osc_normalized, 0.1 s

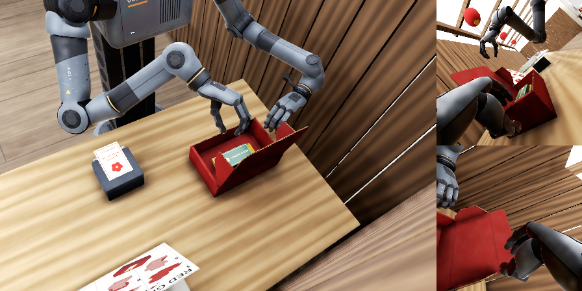R 539 -9 300, 59 -11 -80, 62 70 36, 27, tips 17 25 124, 25 68 125, 6 68 124, -14 68 121. L 503 242 86, 24 -56 -80, -15 79 -60, 44, tips 17 -16 124, 26 -77 125, 6 -77 124, -15 -76 121. Base. Camera 891 -428 1055, -36 40 -84, 56 81 14

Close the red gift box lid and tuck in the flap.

[0.019, 0.008, 0.059, 0.061, 0.022, -0.084, 0.43, 0.000, 0.000, 0.000, 0.000, 0.000, 0.000, 0.000, 0.000, 0.000, 0.000, 0.000, 0.000, 0.000, 0.000, 0.000, 0.000, 0.000, 0.000, 0.09, 0.000, 0.000, 0.000, 0.000, 0.000, 0.000, 0.000, 0.000, 0.000, 0.000, 0.000, 0.000, 0.000, 0.000, 0.000]
